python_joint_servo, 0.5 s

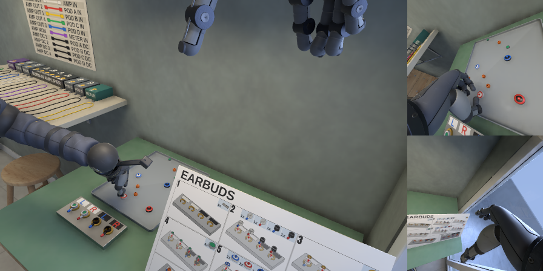R joints 120 34 -75 104 87 -103 69, 480 -100 582, 0 0 -100, 100 0 0, 96, tips 15 -12 123, 21 106 124, 4 106 125, -13 107 122, -28 104 102. L joints 3 50 -35 116 8 -101 113, 378 372 46, -1 0 -100, -29 -96 0, 6, tips 17 -32 107, 18 -62 108, 6 -44 74, -10 -40 66, -21 -39 59. Torso joints 781. Base. Camera 350 -301 618, 35 80 -49, 93 -37 6
right.servo_j([2.095, 0.586, -1.303, 1.814, 1.519, -1.790, 1.210])
right.gripper.move(0.096)
right.move_thumb(0.015, -0.012, 0.123)
right.move_index(0.021, 0.106, 0.124)
right.move_middle(0.004, 0.106, 0.125)
right.move_ring(-0.013, 0.107, 0.122)
right.move_little(-0.028, 0.104, 0.102)
left.servo_j([0.050, 0.878, -0.611, 2.020, 0.139, -1.762, 1.969])
left.gripper.move(0.006)
left.move_thumb(0.017, -0.032, 0.107)
left.move_index(0.018, -0.062, 0.108)
left.move_middle(0.006, -0.044, 0.074)
left.move_ring(-0.010, -0.040, 0.066)
left.move_little(-0.021, -0.039, 0.059)
torso.move(0.781)
base.move(0.000, 0.000, 0.000)

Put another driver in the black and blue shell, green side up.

right.servo_j([2.096, 0.585, -1.303, 1.812, 1.520, -1.790, 1.208])
left.servo_j([0.317, 0.778, -0.630, 1.664, 0.173, -1.611, 1.757])
left.gripper.move(0.007)
left.move_thumb(0.017, -0.031, 0.107)
